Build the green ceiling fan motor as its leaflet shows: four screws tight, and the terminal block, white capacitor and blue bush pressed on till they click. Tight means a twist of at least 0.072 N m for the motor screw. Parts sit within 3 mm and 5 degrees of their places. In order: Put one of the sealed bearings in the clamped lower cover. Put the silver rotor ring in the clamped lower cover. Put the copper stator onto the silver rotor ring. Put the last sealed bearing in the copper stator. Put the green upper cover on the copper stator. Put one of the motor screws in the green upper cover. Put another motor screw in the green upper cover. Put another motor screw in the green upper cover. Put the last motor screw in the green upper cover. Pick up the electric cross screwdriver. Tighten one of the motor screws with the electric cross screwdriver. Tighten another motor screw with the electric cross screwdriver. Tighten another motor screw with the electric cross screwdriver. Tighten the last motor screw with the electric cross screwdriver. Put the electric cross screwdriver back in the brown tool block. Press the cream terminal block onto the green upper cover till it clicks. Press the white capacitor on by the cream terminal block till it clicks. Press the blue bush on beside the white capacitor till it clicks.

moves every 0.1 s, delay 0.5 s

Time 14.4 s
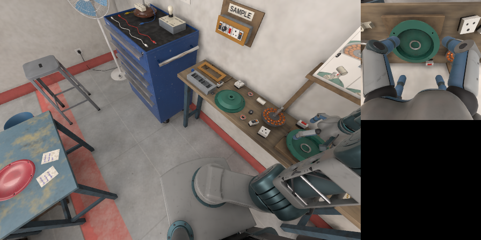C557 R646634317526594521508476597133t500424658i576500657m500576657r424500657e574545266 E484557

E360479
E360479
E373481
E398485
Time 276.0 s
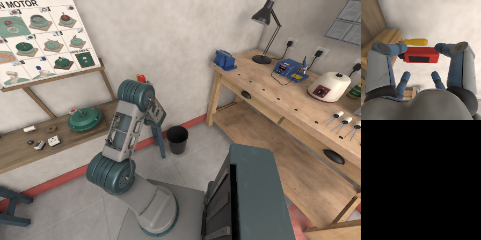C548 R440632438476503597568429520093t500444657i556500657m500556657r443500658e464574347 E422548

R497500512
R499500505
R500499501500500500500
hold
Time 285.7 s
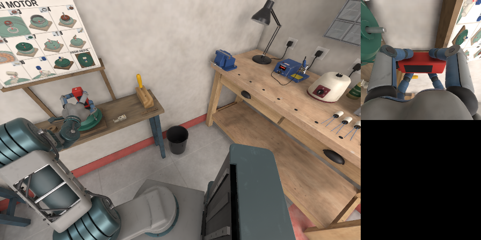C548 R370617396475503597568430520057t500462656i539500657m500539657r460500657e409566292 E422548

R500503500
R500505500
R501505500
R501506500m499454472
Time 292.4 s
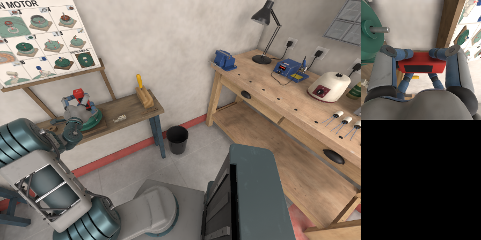C548 R371619395473503596568429521057t500462656i539500657m500539657r460500657e408567293 E422548

R501493500
R500497500
R499499500500499500500
hold
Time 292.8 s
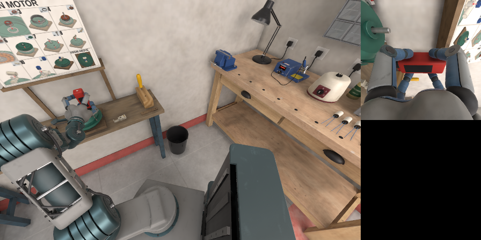C548 R371619395470504595567429524057t500462656i539500657m500538657r460500657e411564294 E422548

hold
hold
R500502500500503500500
R499503500500505500500
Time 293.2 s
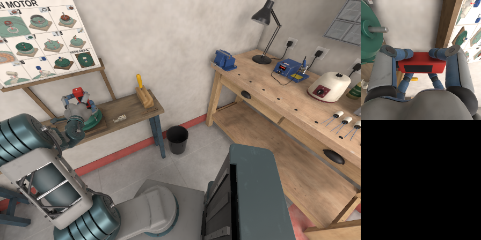C548 R371618395470504595566429524057t500462656i539500657m500538657r460500657e412563293 E422548

R498503499500504500500
R499502500500503500500
hold
hold
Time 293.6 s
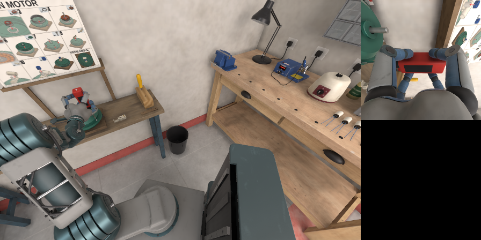C548 R371618395470504595566429524057t500462656i539500657m500538657r460500657e412563293 E422548

hold
hold
R500503500
R500504500
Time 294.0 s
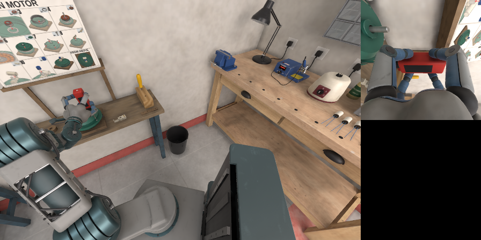C548 R371619395475504597568429521057t500462656i539500657m500538657r460500657e409566293 E422548

R501505500
R500506500
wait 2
R500507501
hold
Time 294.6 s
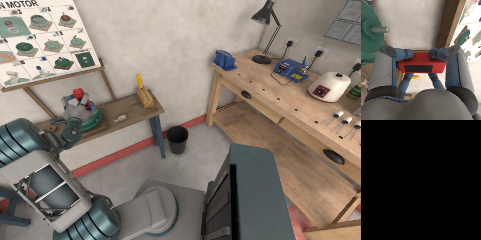C548 R370619395475503597568429520057t500462656i539500657m500538657r460500657e408566293 E422548

hold
hold
hold
hold
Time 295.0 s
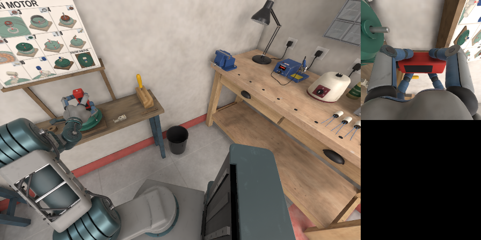C548 R370619395474503597568429520057t500462656i539500657m500539657r460500657e408566293 E422548

hold
hold
hold
hold
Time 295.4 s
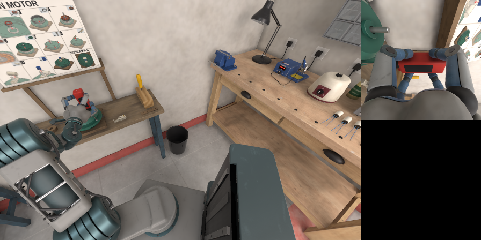C548 R370619395474503597568429520057t500462656i539500657m500539657r460500657e408567293 E422548

hold
R501504501499500500500
R501501501499497500500
R501499501
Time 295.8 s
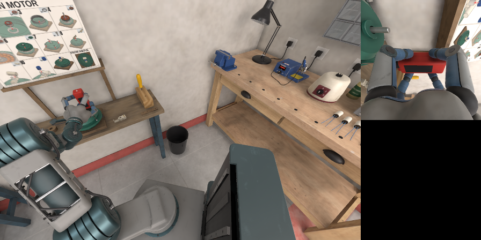C548 R370619395473503596567429521057t500462656i539500657m500539657r460500657e408566293 E422548

R501498501500499500500
R501496500
R501494500
R501493500
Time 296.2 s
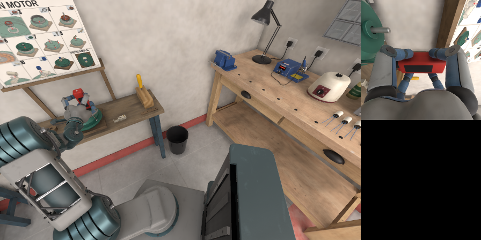C548 R370619395471503596567429522057t500462656i539500657m500539657r460500657e409566294 E422548

hold
R500499500
hold
hold
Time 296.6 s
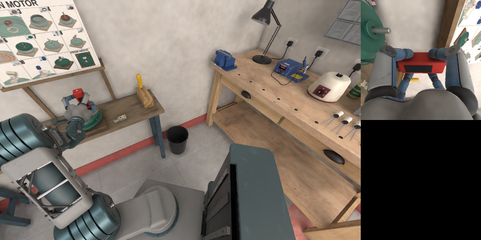C548 R371619395469504595566429525057t500462656i539500657m500538657r460500657e411564294 E422548

R500495495500503500500
R498491489500506500500
R495490474
R490493463
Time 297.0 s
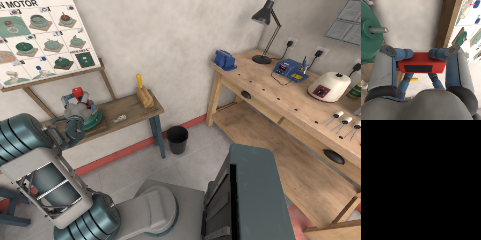C548 R371618395470504595566429524057t500462656i539500657m500538657r460500657e412563293 E422548

R480496463
R467498470
R459500480
R458500488500501500500
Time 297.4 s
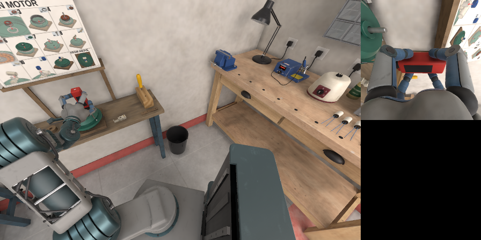C548 R370616392474504597567429521057t500462656i539500657m500538657r460500657e411564291 E422548

R462500498
R470500506
R480500508
R488500506
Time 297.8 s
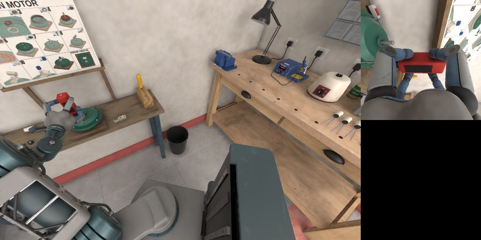C548 R360614379474504597567429521057t500462656i539500657m500538657r460500657e407565280 E422548

R495500503
R498499501i454499472m499453470r545499477
hold
hold
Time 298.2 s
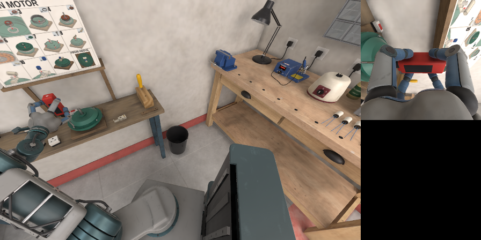C548 R346615379476504597567429520057t500462656i539500657m500538657r460500657e399571279 E422548

hold
hold
hold
R500504501
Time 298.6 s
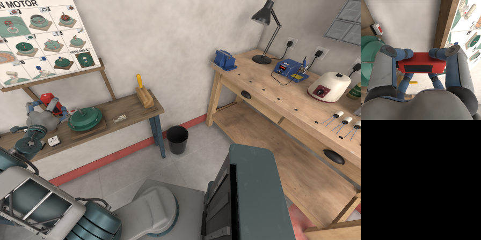C548 R344615380475504597567429520057t500462656i539500657m500538657r460500657e397572281 E422548

R499508501
R499509501
R500506500i454499472m499453470r545499477
R501503500i454499472m499453470r545499477
Rt500527489i454499473m499453470r545499477
Ri454499472m499453470r545499477
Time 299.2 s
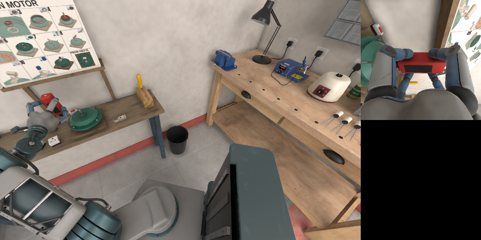C548 R344616380475504597567429520057t500462656i539500657m500538657r460500657e397572281 E422548

Ri454499472m499453470r545499477
Ri454499472m499453470r545499477
R500501500i454499472m499453470r545499477
R500503500i454499472m499453470r545499477
R500505500i454499472m499453470r545499477
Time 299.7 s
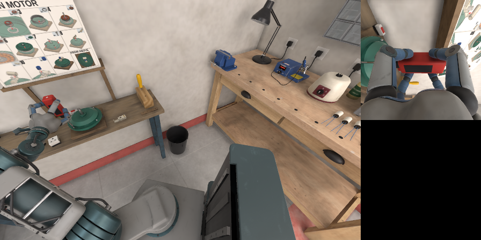C548 R343618380475504597568429520057t500462656i539500657m500538657r460500657e395574281 E422548

R500505501i454499472m499453470r545499477
R500505501500500500500i454499472m499453470r545499477
R500506501i454499472m499453470r545499477
Ri454499472m499453470r545498477
Ri454499472m499453470r545498477
R499507501i454499472m499453470r545498477
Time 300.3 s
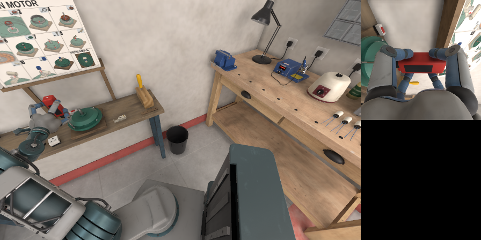C548 R343618380475504597568429520057t500462656i539500657m500538657r460500657e395575282 E422548

Ri454499472m499453470r545498477
Ri454499472m499453470r545498477
Ri454499472m499453470r545498477
R500506501i454499472m499453470r545498477
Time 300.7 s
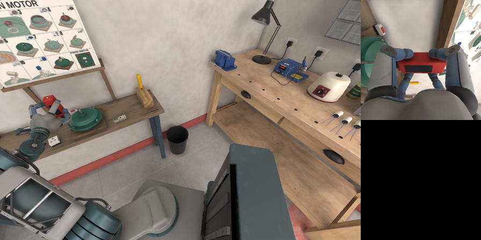C548 R343618380475503597568429520057t500462656i539500657m500538657r460500657e395575282 E422548

Ri454498472m499453470r545498477
Ri454498472m499453470r545498477
Ri454498473m499453470r545498478
R499506501i454498473m499453470r545498478
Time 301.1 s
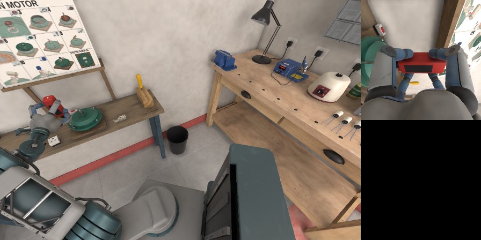C548 R343619380475503597568429520057t500462656i539500657m500538657r460500657e395575282 E422548

Ri454498472m499453470r544498477
R500507501i454498472m499453470r544498477
Ri454498472m499453470r544498477
Ri454498472m499453470r544498477
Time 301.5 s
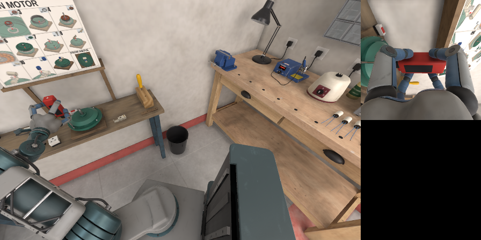C548 R343619380475503597568429520057t500462656i539500657m500538657r460500657e395575282 E422548

R499506501i454498473m499453470r544498478
Ri454498473m499453470r544498478
Ri454498472m499453470r544498477
R500506501i454498472m499453470r545498477
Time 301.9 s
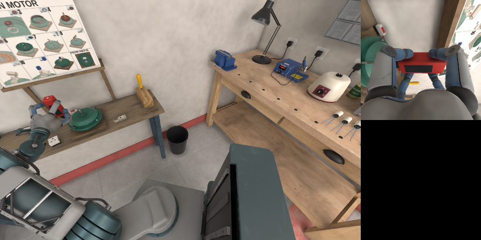C548 R343619380475503597568429520057t500462656i539500657m500538657r460500657e395575282 E422548

Ri454498472m499453470r544498477
R500506501i454498472m499453470r544498478
Ri454498472m499453470r544498478
Ri454498472m499453470r544498478
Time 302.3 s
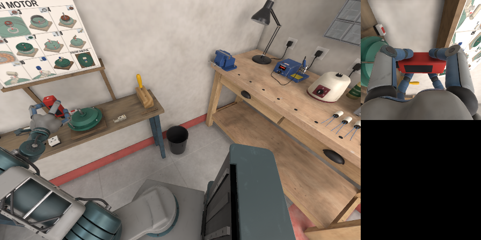C548 R343619380475503597568429520057t500462656i539500657m500538657r460500657e395575282 E422548

R500507501i454498472m499453470r544498478
Ri454498472m499453470r544498478
R499506501i454498472m499453470r544498478
R499506501i454498472m499453470r544498478
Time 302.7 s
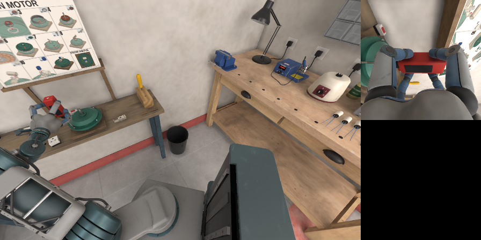C548 R343619380475503597568429520057t500462656i539500657m500538657r460500657e395575282 E422548

Ri454498472m499453470r544498478
Ri454498472m499453470r545498478
Ri454498472r545498477
Ri454498472r545498477
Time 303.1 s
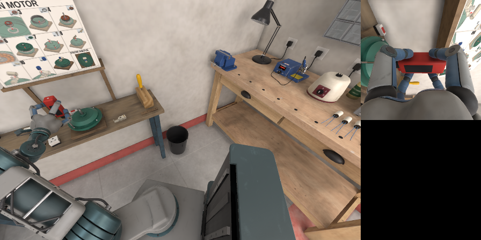C548 R343619380475503597568429520057t500462656i539500657m500538657r460500657e394575282 E422548

R499507500i454498472r545498477
Ri454498472r545498477
Ri454498472r545498477
Ri454498472r545498477
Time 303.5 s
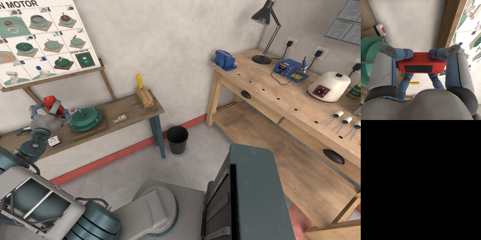C548 R343619380475504597568429520057t500462656i539500657m500539657r460500657e395575282 E422548

Ri454498472r545498477
Ri454498472r545498477
Ri454498472m499453469r545498477
Ri454498472m499453469r545498477
Ri454498472m499453469r545498477
Ri454498472r545498477
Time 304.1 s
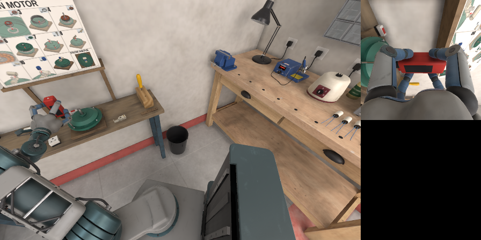C548 R343619380474503596568429521057t500462656i539500656m500539657r460500657e395575282 E422548

Ri454498472r545498477
Ri454498472m499453469r545498477
R500506501500501500500i454498472m499453469r545498477
R500504501500499500500i454498472m499453469r545498477
R500501501500497500500i454498472m499453469r545498477
R500499501500497500500i454498472r545498477
R500498502500498500500i454498473m499453470r545498477
R500496501i454498473m499453470r545498477
R501494501i454498473m499453470r545498477
R501494500i454498472m499453470r545498477
